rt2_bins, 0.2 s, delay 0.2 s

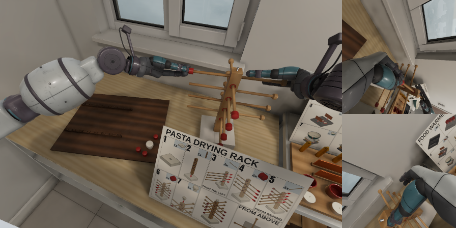R 740 -137 347, 46 80 -39, 66 -60 -45, 119, tips 22 -13 152, 30 130 153, 6 126 156. L 709 128 343, 8 -100 0, -71 -6 70, 0, tips 22 -57 152, 34 -67 155, 9 -63 151. Base. Head 17 48. Camera 189 23 686, 64 19 -74, 29 -96 0

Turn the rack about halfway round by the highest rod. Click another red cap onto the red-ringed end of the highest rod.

0 129 122 128 128 128 127 1 128 128 128 128 128 128 128 130 127 128 133 128 128 127 128 255 128 130 129 128 128 128 128 128 128 128 128 128 128 128
